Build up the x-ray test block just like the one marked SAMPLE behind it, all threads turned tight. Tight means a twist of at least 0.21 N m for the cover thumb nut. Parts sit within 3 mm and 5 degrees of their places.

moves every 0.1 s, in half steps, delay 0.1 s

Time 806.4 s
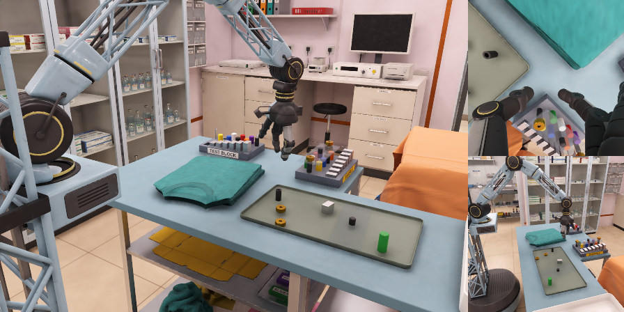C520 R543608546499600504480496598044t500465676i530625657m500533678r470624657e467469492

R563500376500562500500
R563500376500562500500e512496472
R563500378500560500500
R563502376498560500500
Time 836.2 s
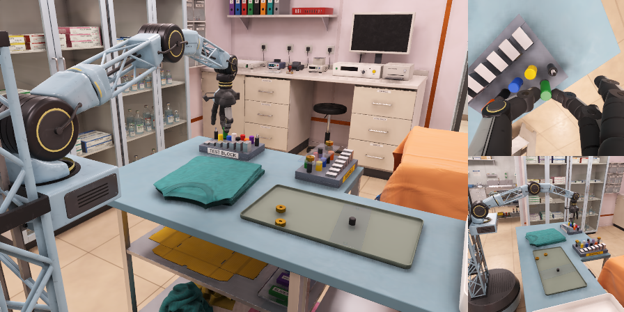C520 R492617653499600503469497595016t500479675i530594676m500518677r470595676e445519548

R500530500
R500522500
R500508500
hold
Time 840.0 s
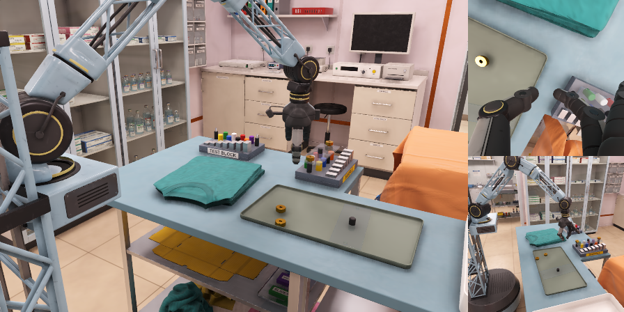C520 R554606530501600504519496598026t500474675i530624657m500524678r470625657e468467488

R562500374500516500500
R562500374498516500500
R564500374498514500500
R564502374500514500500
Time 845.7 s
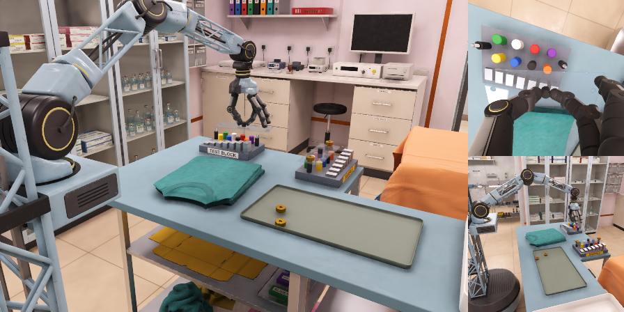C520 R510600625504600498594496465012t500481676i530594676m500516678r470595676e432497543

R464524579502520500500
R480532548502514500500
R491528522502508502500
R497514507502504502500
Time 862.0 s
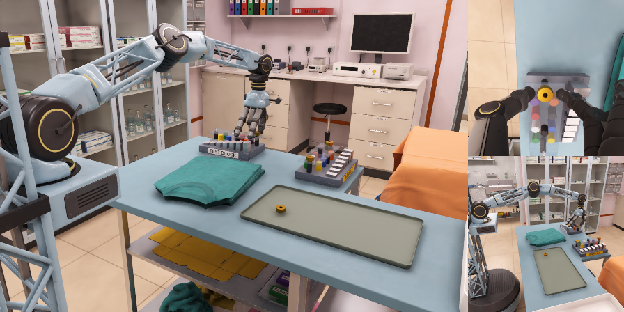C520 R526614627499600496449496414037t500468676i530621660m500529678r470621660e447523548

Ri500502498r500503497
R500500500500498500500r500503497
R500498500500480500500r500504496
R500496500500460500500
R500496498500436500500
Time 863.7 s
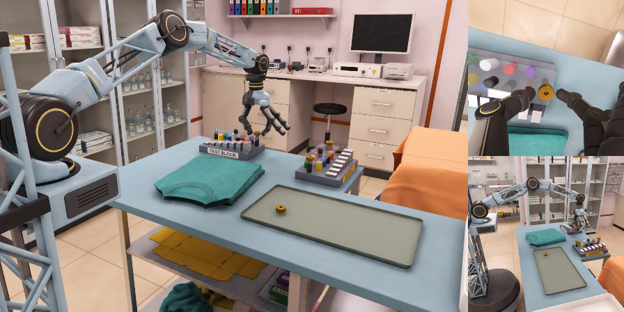C520 R526613627504600500596496473037t500468676i530624657m500529678r470619662e449512544

R502498500500408498500r500507494
R500500500500408500500
R500500500500408500500r500508493
R502498498502410500500r500503497
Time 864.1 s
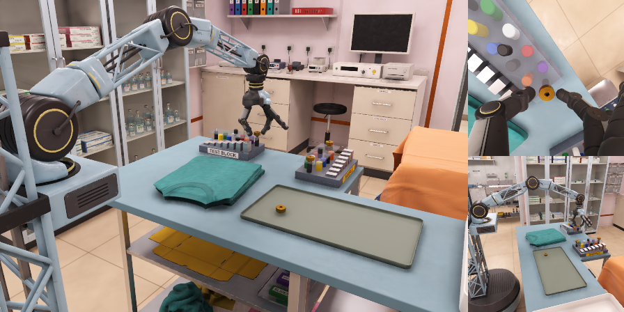C520 R526613627504600502593496537037t500468676i530624657m500529678r470622660e452509540

R500498500502410500500e518494487
R502498498500408500500
R500502500500408498500
R502502500500408498500
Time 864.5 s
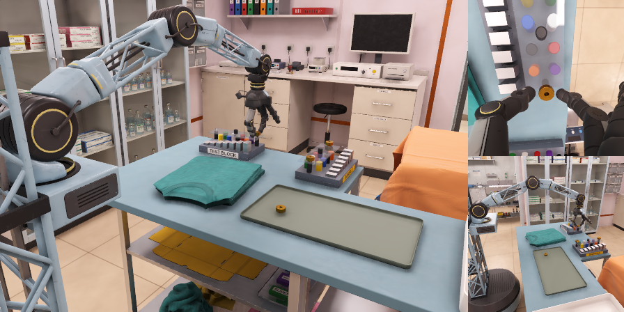C520 R526613627501600504552496585037t500468676i530624657m500529678r470625657e456508537

R500500500500408500500
R500500500500408500500
R502500500500414500500t500503500m500498500
R502498500500426500500t500505500m500495500
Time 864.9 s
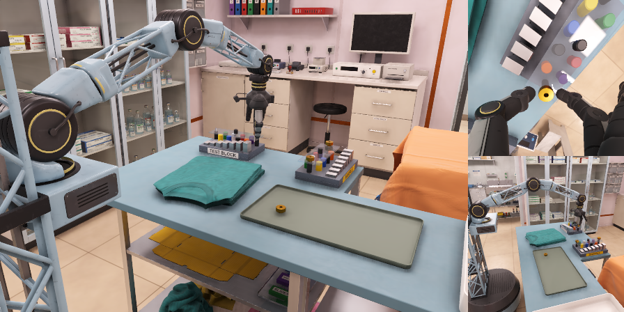C520 R526613627498600504489496599037t500468676i530624657m500529678r470625657e461510534

R500500502500446500500t500505500
R500502500500472500500t500505500m500495500
Rt500505500m500495500
Rt500505500m500495500
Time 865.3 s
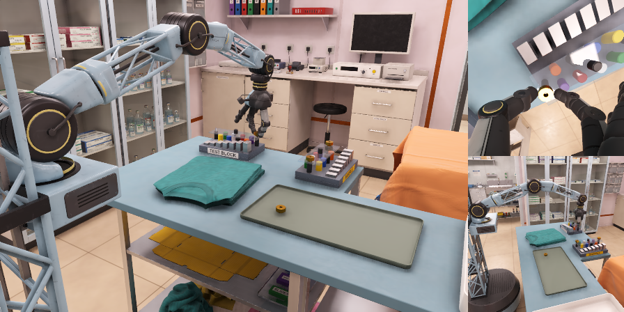C520 R526613627497600503452496587027t500473676i530624657m500524678r470625657e464512533

R500498500500500500500t500501499m500497499
Rt500506498i500496503m500489496r500496504
Rt500511495i500493506m500481492r500493506
R500500500500516500500t500514495i500492506m500478491r500493506
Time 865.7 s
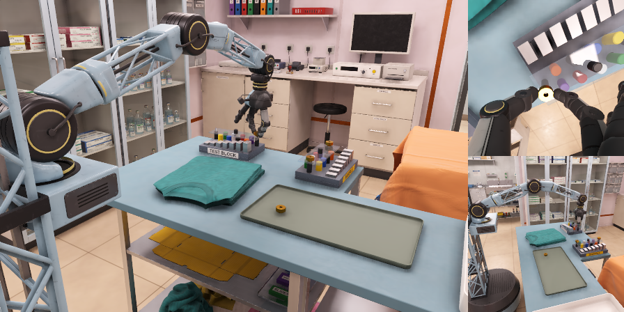C520 R526613627496600503451496587024t500475676i530622659m500522678r470623658e464512533

R500498498500536500500i500492506r500492506
R500498498500560500500t500514495i500492506r500492506
R500498498500580500500i500492505r500492506
R500498498500590500500i500492505r500492505
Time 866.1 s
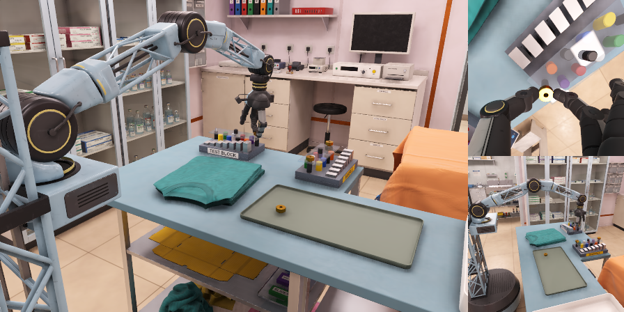C520 R526613627498600504479496598022t500476675i530613666m500522678r470613666e463511534

R500498498500592502500i500492505m500478492r500492505
R500498498500592502500i500492505r500492505
R500498498500592500500i500492505r500492504
R500498498500592500500i500491504
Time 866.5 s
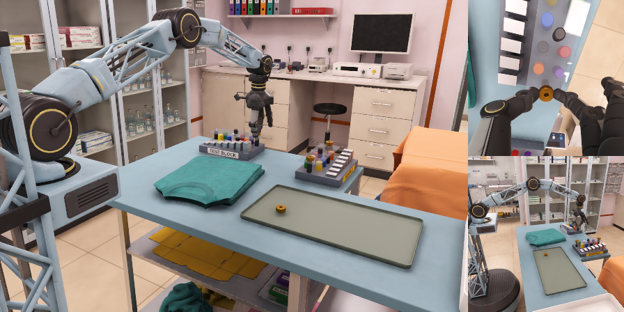C520 R526613627500600505542496590022t500477675i530603672m500522678r470604672e459509536

R500498498500592500500
R500498498500592502500i500496502r500495502
R500498498498592502500
R500500498498592502500
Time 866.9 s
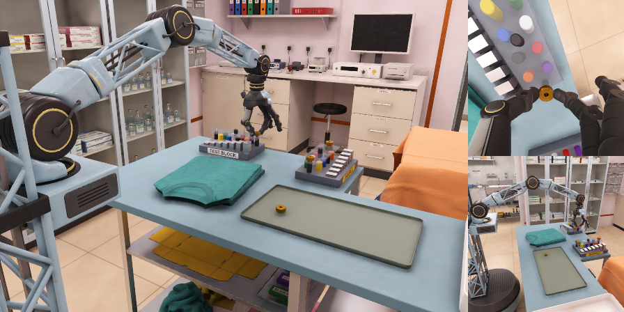C520 R526613627503600504588496546022t500477675i530595676m500522678r470597675e453508539

R500500498498592500500
R500498498500592500500
R500500498500592500500
R499500496500592502500
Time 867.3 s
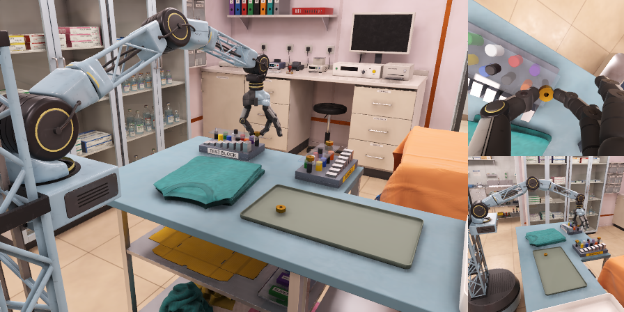C520 R526613628505600501599496483022t500477675i530595676m500522678r470595676e450511543

R500500498498592502500
R500498498498592502500
R500500498498590500500
R499498496500588500500
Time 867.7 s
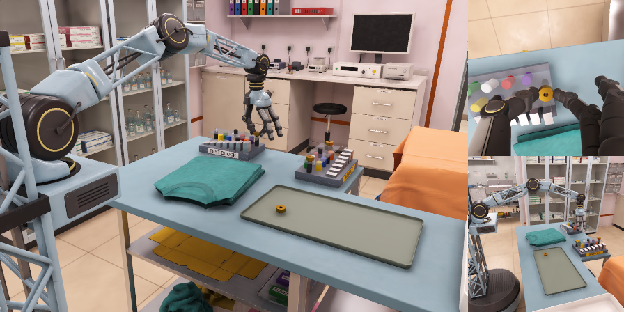C520 R526613628504600498569496427022t500476675i530595676m500522678r470595676e447515545

R500500498500588502500e493522509
R500500498500590502500
R500500498500590502500
R500498498500588502500
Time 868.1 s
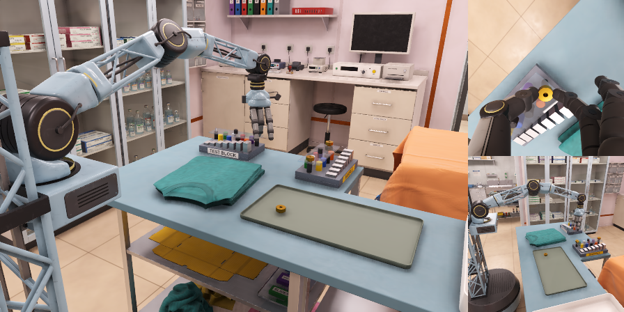C520 R526613627502600496513496401022t500476676i530595676m500521678r470595676e446520548

R500498498500586502500
R500500498498574502500
R500498498500558500500t500511496m500484494
R500500498500534500500t500504499m500495498
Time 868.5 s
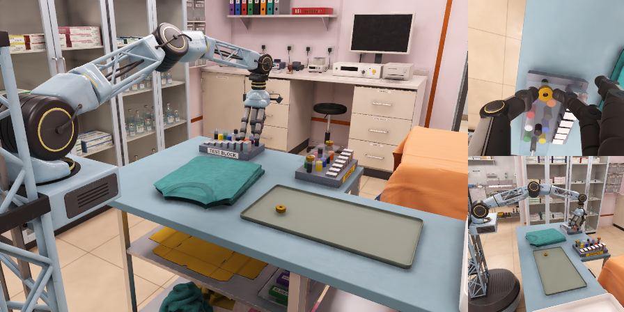C520 R526613627499600495458496409022t500475676i530595676m500521678r470595676e447523548

Rt500499500m500501500
R500500500
Rm500501500
Rt500499500
Rt500497500m500503500
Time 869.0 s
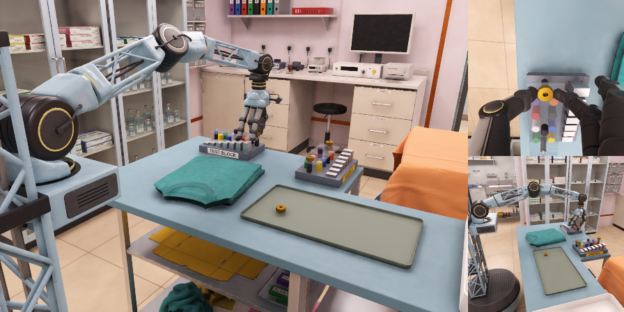C520 R526613627499600496449496414026t500473676i530595676m500523678r470595676e447523548

Rt500494500i500510495m500507500r500510495
Ri500517491m500506500r500519489
Rt500498500i500522486r500520488
R500498500500498500500m500501500r500518488
R500498500500480500500i500512490r500511492
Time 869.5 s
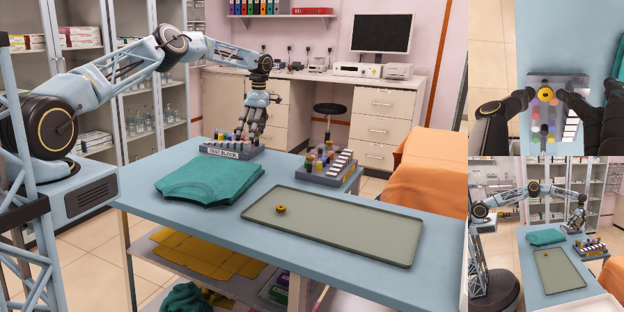C520 R526613627499600496449496414037t500468676i530614666m500529678r470614665e447523548

R500496500500456500500i500508493r500508494
R500498500500434500500
R498498500500420498500i500503498
R498500498500414498500i500502499r500501499
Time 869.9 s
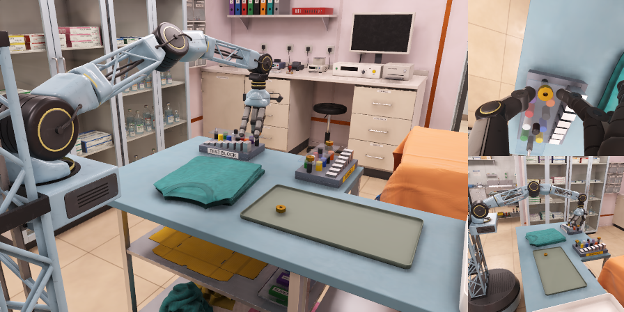C520 R526613627500600496474496404037t500469676i530623658m500529678r470623658e447522548

R498498500500412498500r500501499
R500500498500412500500e495484495
R500500500500410500500
R498498500500410500500
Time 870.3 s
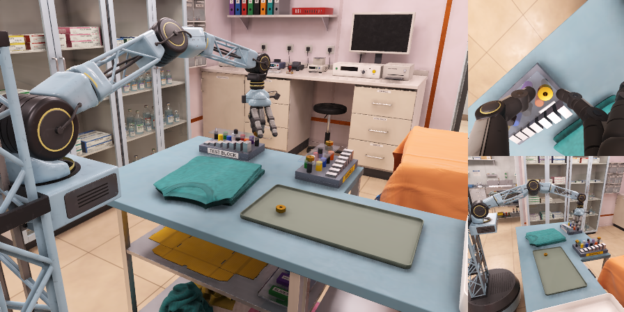C520 R526613627503600496534495406037t500469676i530625657m500529678r470624657e447519547

R500496500502412498500
R500500498502412498500
R500500498500410500500
R500500498500408500500
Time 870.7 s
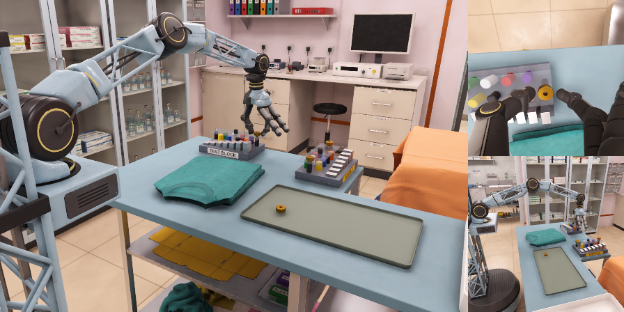C520 R526613627505600499583496445037t500469676i530625657m500529678r470625657e447514545

R502500498500408500500
R500496498500408498500
R500498500500408498500
R500500500500408500500
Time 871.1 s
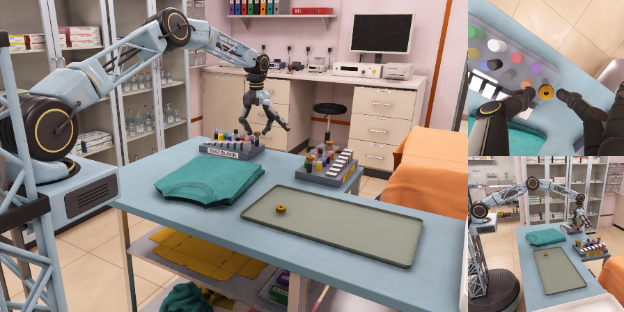C520 R526613627504600501600496506037t500469676i530625657m500529678r470625657e450510542

R502500500500408500500
R502498500502408500500
R500498500502408500500
R500498498500408500500
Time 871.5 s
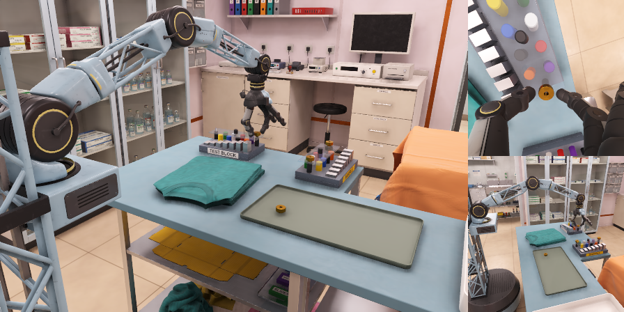C520 R526613627502600504575496566037t500469676i530625657m500529678r470625657e455509538

R500500498500410498500
R500504500500410498500
R502502500500408500500e517512493
R502500500500408500500
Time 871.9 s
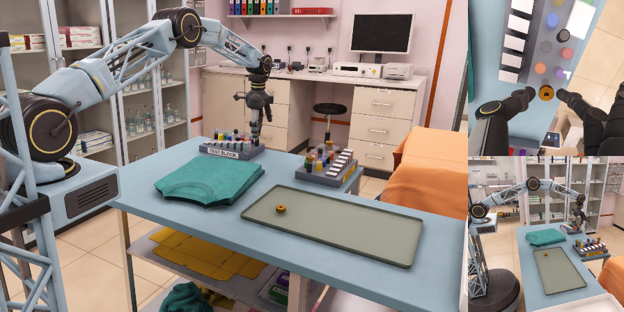C520 R526613627500600504521496598037t500469676i530625657m500529678r470625657e459509535

R500500502500414500500t500503500m500497500
R500498500500428500500t500505500m500495500
R502500500500448500500t500505500m500495500
R500500500500474500500t500505500m500495500
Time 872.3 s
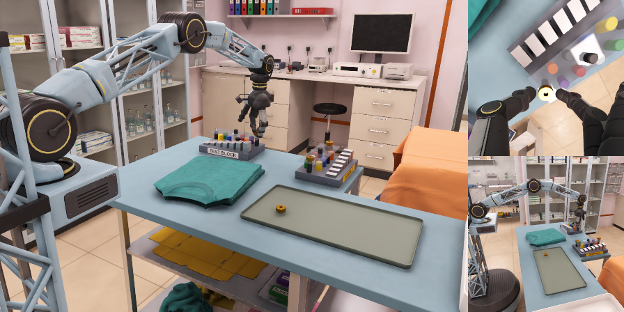C520 R526613627497600503462496592033t500471676i530625657m500527678r470625657e463511534

R500500500t500505500m500495500
R500500500500500500500t500505500m500499500
Rt500502499m500496499
R500500500500502500500t500507497i500497503m500488495r500496504
R500500500500518500500t500512495i500493506m500479492r500493506
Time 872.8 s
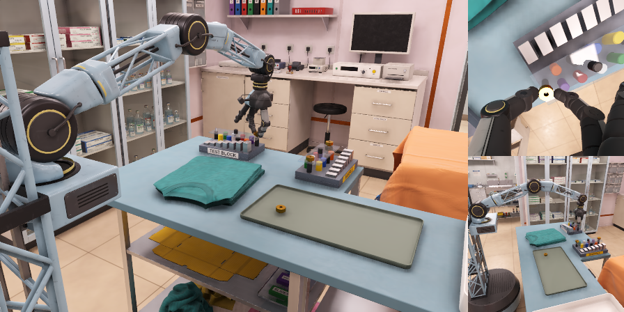C520 R526613627497600503451496587025t500475676i530625657m500524678r470625657e464512534

R500500500500538500500t500514495i500491508m500478491r500493506
R500498500500562500500i500492506m500478492r500492506
R500498498500580500500i500492506r500492506
R500498498500590500500i500493505r500492506
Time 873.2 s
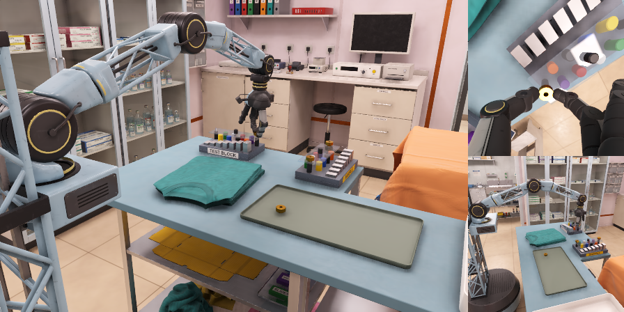C520 R526613627497600504473496596022t500476675i530616665m500522677r470617663e462511534

R500498498500592502500r500492505
R500500498500592502500r500492505
R500500500500592500500i500501499r500493504
R500498500500592500500r500493504
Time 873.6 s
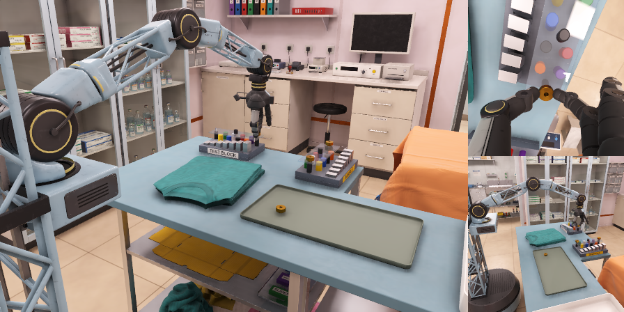C520 R526613627500600504536496593022t500477675i530606671m500522678r470607670e458509536

R500500500500592500500
R500500498500594502500r500495502
R500500498500592502500
R500500498500592502500r500497501
